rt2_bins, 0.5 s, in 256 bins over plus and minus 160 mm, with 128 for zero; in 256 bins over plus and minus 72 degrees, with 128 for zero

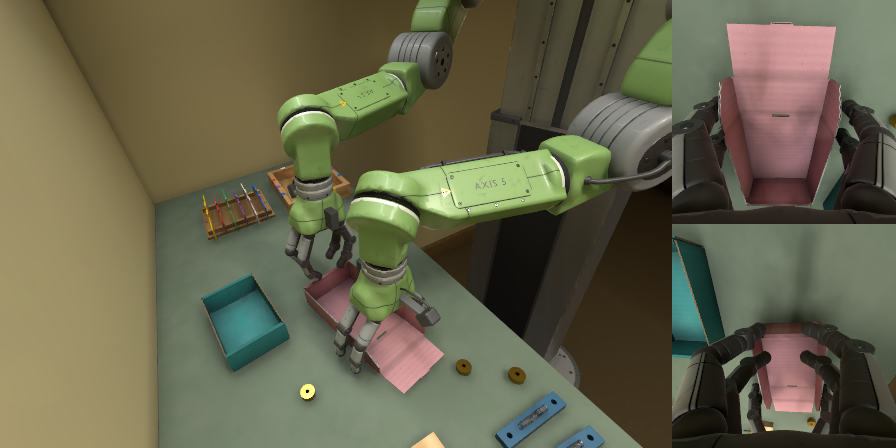R 435 -125 73, 8 1 -100, -100 0 -8, 37, tips 18 -27 147, 18 26 147, -18 26 146, -18 -24 147. L 430 26 22, 1 -9 -100, 100 4 1, 124, tips 18 70 147, 18 -70 147, -18 -70 147, -18 70 147. Base. Camera 639 288 491, -41 -70 -59, -80 58 -13

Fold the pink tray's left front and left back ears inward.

0 127 146 127 134 132 130 62 128 105 128 128 150 128 128 150 128 128 105 128 129 154 128 130 129 128 4 128 128 128 128 128 128 128 128 128 128 128 128 128 128 128
